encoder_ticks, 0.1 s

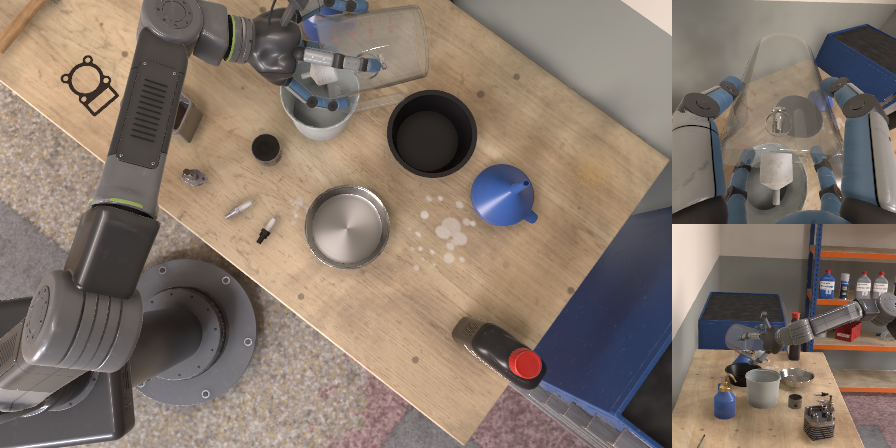R joints -100 -47 -114 81 72 -77 37, 422 -576 1070, -7 -89 -45, -83 30 -47, 118, tips 0 -72 149, 67 -2 150, 1 62 150, -67 -2 149. Camera 106 -518 1807, 10 -1 -99, -13 -99 0
915,1515,745,2969,2871,1174,2474,118,0,-72,149,67,-2,150,1,62,150,-67,-2,149

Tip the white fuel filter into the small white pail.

907,1482,751,2892,2898,1188,2400,103,3,-42,150,23,-12,144,-3,35,150,-35,0,150
